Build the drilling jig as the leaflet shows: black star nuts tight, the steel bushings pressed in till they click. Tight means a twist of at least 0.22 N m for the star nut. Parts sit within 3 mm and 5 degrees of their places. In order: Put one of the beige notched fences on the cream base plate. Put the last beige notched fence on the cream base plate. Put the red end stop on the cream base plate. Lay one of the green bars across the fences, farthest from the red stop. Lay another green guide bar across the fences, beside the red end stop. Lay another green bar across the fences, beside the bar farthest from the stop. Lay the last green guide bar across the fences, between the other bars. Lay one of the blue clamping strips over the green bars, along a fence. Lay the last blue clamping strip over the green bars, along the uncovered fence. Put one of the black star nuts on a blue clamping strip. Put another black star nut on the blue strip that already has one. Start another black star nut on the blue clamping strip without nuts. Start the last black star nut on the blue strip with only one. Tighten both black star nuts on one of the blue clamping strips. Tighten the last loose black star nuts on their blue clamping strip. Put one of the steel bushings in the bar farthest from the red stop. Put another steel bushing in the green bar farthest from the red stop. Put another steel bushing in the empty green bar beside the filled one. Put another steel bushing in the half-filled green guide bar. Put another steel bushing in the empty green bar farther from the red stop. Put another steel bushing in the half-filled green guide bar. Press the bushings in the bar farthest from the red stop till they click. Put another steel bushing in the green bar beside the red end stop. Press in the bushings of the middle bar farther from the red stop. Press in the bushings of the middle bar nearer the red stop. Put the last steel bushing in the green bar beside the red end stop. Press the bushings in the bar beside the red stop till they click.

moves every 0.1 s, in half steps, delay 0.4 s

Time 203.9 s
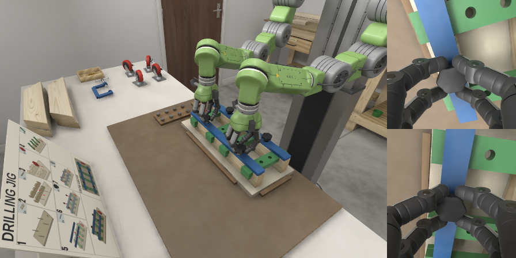C538 R512624431501600500589499546006t521490644i518512645m482511645r482487645e565580484 L538624386500600500600501501004t521508643i518488645m482489645r482512645e608574418

R500496504500624500500t498520489i500466479m500467480r500533480 L504496500500624500500
R500496504501624498500i500467480m500468481r500533481 L503498499498622499500
R500496504501626498500t498519490i500468481m500469481r500532482 L503498499498624499500
R502496504502624501500t498518490i500468482m500470482r500531483 L503496499500624500500
R502496504502624501500t498518491i500469483m500470483r500530484 L503498499500624500500
